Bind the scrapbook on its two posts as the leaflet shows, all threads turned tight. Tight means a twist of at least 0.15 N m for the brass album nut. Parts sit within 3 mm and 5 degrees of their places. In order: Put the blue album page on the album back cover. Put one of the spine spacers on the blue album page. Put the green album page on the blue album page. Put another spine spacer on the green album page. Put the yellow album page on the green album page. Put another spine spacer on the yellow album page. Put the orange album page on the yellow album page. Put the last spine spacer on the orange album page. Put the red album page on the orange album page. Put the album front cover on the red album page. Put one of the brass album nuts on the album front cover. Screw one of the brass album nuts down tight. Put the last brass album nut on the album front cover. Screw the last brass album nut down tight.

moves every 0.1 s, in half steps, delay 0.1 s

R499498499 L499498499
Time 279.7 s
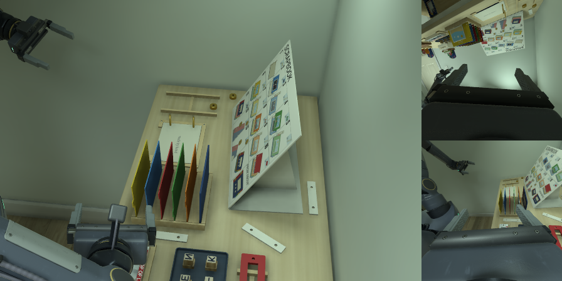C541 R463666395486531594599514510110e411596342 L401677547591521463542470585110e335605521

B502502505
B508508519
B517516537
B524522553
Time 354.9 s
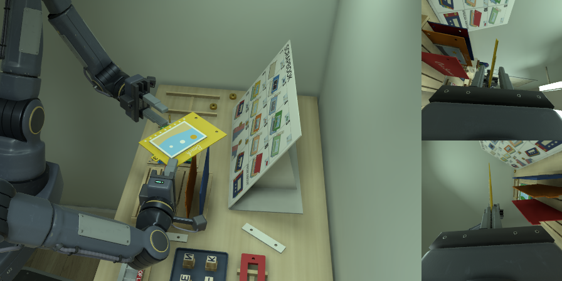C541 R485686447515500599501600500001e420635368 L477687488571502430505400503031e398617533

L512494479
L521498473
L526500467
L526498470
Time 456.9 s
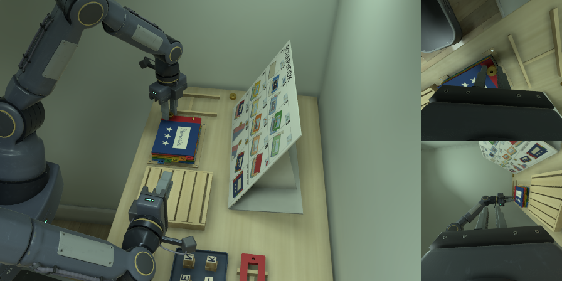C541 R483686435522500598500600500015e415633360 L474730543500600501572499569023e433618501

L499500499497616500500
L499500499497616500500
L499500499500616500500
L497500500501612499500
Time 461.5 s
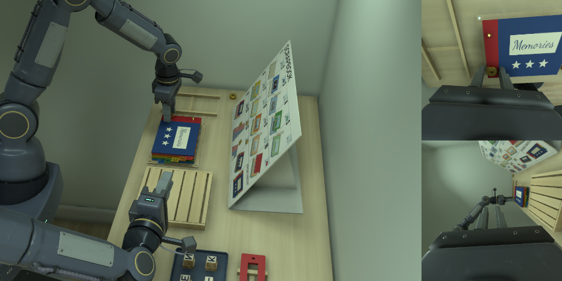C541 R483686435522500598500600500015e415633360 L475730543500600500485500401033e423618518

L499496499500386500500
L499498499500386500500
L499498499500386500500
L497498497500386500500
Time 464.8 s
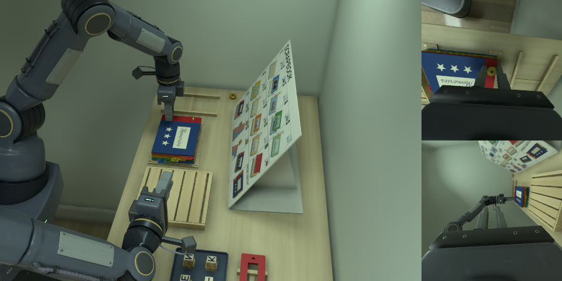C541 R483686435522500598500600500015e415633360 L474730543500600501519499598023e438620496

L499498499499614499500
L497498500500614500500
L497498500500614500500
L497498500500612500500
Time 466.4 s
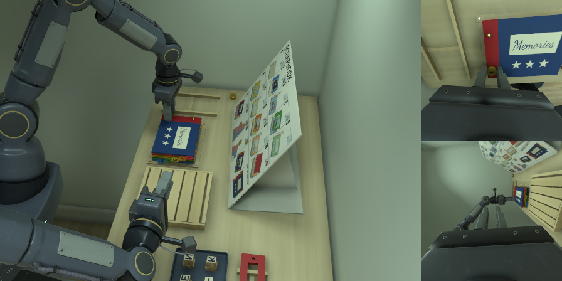C541 R483686435522500598500600500015e415633360 L475730543500600500465500406023e423618518

L497498497500616500500
L499498499500612500500
L499498499500614500500
L499498499500616500500
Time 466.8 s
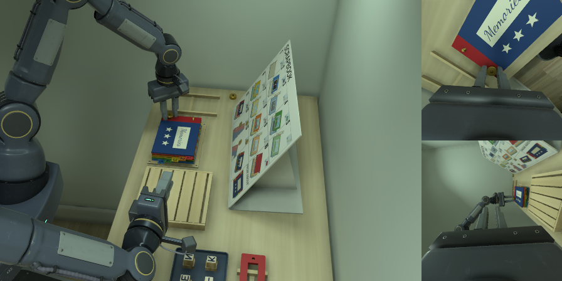C541 R483686435522500598500600500015e415633360 L475730543500600500407500463023e421618522

L497498497500614500500
L497498497500612500500
L497498497500614500500
L499498499500616500500
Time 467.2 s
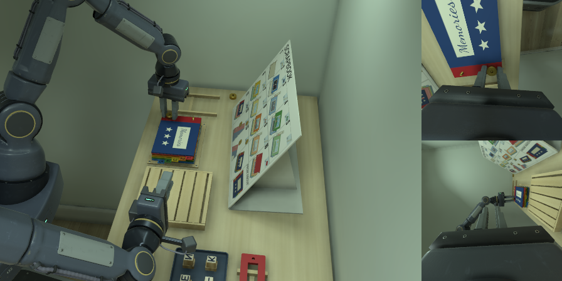C541 R483686435522500598500600500015e415633360 L475730543500600500409500542023e419619525

L497498500500590500500
L497498500500544500500
hold
hold
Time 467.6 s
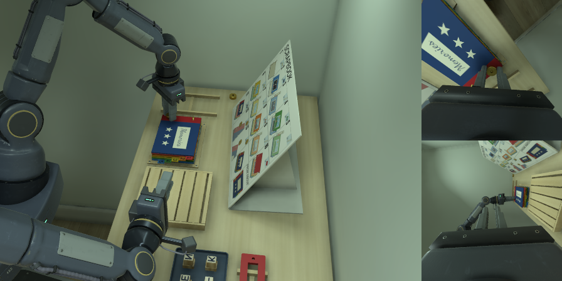C541 R483686435522500598500600500015e415633360 L475730543500600500442500582023e417620527

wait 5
L497498500500500500510
L497498500500500500509
hold
hold
hold
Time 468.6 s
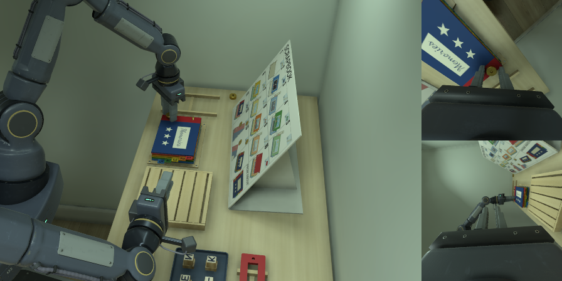C541 R483686435522500598500600500015e415633360 L474730543500600500442500582033e417620527

L497498497
L497498497500478500500
L499498499500438500500
L499498499500408500500
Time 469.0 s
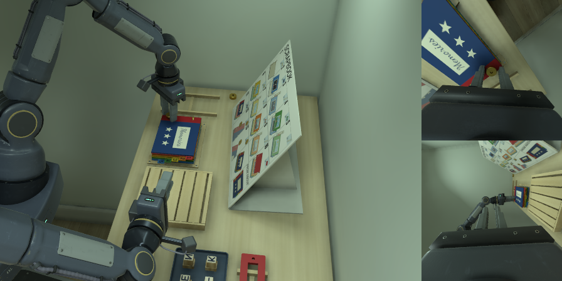C541 R483686435522500598500600500015e415633360 L474730543500600500433500574032e417620527

L499498499500398500500
L497498500500396500500
L497498500500396500500
L499498499500396500500
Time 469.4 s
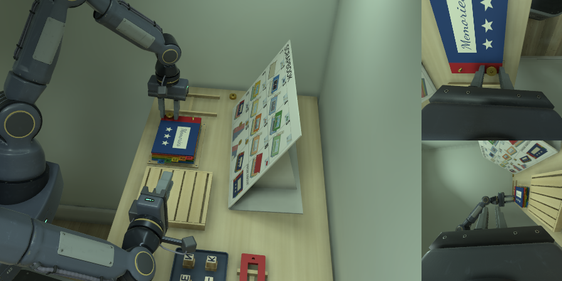C541 R483686435522500598500600500015e415633360 L474730543500600500400500510032e419619524

L499498499500396500500
L499498499500394500500
L497498500500394500500
L497498497500396500500
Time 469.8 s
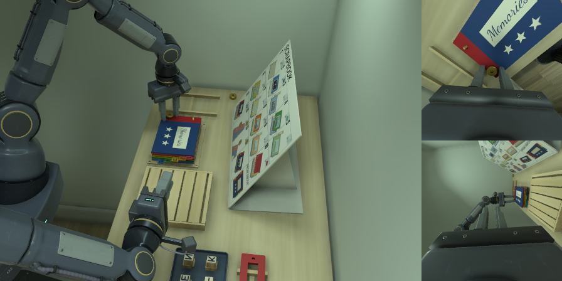C541 R483686435522500598500600500015e415633360 L475730543500600500421500439032e421618522

L497498497500396500500
L499498499500394500500
L497498500500396500500
L497498500500418500500
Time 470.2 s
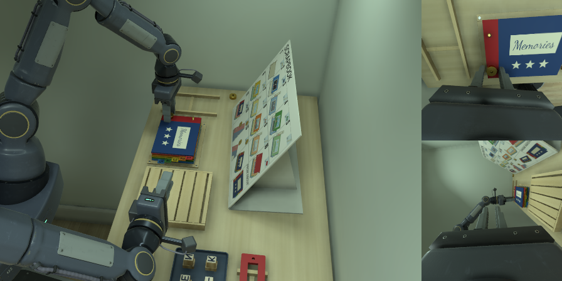C541 R483686435522500598500600500015e415633360 L474730543500600500484500401032e423618518

L499498499500456500500
hold
hold
hold
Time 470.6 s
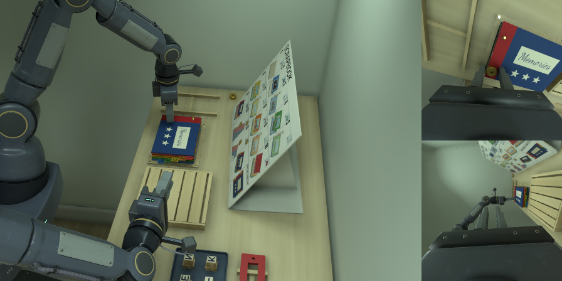C541 R483686435522500598500600500015e415633360 L474730543500600500513500401032e424617517

L497498500500502500468
hold
hold
hold
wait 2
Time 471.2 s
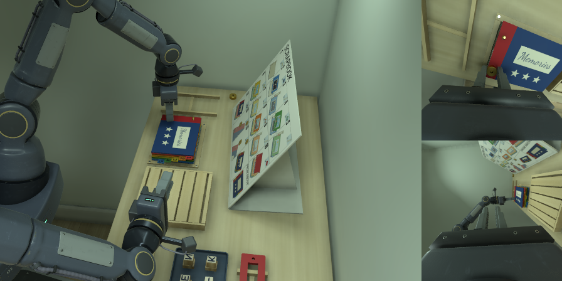C541 R483686435522500598500600500015e415633360 L474730543500600500512500401023e424617517

L499496499500524500500
L499498499500566500500
L499498499501596499500
L497498497501610499500
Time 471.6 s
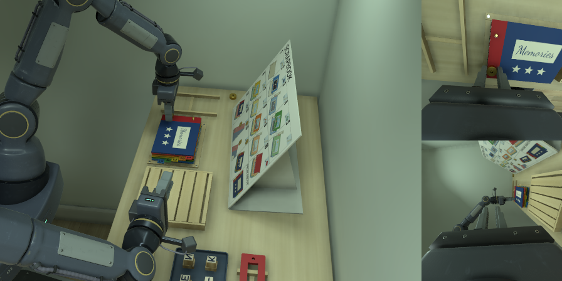C541 R483686435522500598500600500015e415633360 L474730543500600500483500402023e423618518

L497498497500612500500
L496498499500610500500
L497498500500586500500
L496496499500544500500
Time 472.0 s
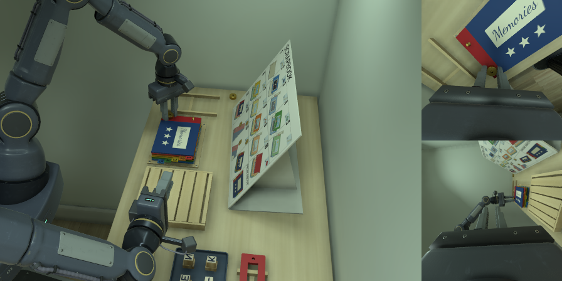C541 R483686435522500598500600500015e415633360 L474730543500600500418500442023e421618521

hold
hold
L499498499
L499498499500520500500
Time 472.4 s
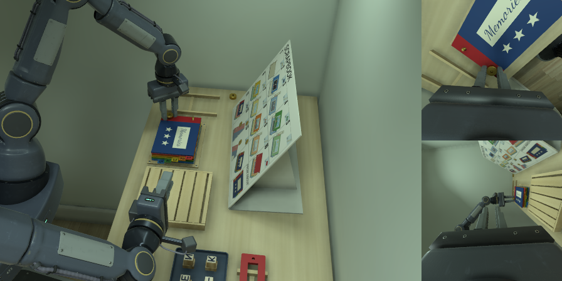C541 R483686435522500598500600500015e415633360 L474730543500600500412500452023e421618522

L499498499500554500500
L499498499500560500500
L499498499500536500500
hold
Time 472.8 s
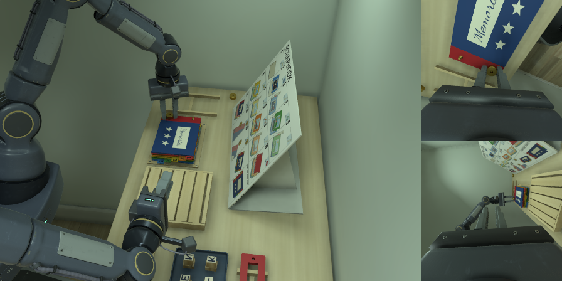C541 R483686435522500598500600500015e415633360 L474730543500600500402500481023e420619523

hold
L497498500500538500500
L497498500499568499500
L497498500500554497500
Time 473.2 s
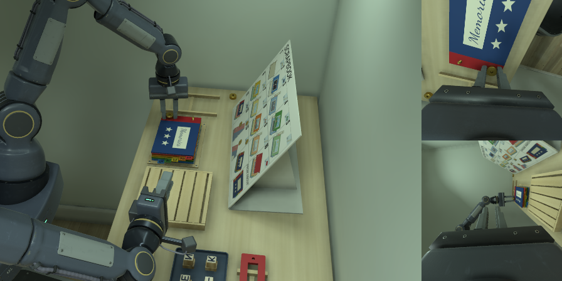C541 R483686435522500598500600500015e415633360 L474730543500600500400500499023e420619524

L497498497501522499500
hold
hold
L497498497499536501500
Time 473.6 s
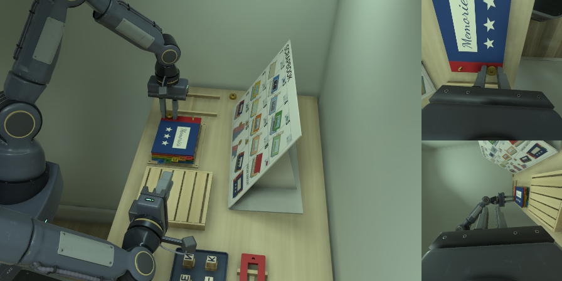C541 R483686435522500598500600500015e415633360 L474730543501600500401500515023e419619524

L497498497499566501500
L497498500500552500500
hold
hold
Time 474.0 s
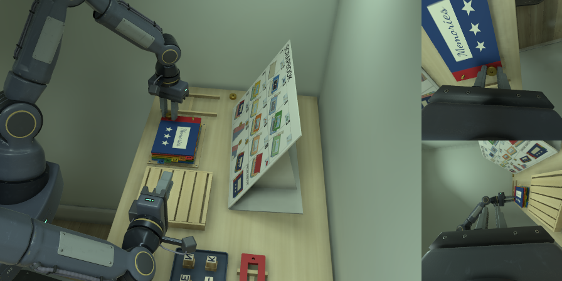C541 R483686435522500598500600500015e415633360 L474730543500600500411500545023e419619526

hold
L497498500500506500500
L497498500500510500500
L499498499500510500500
L497498497500508500500
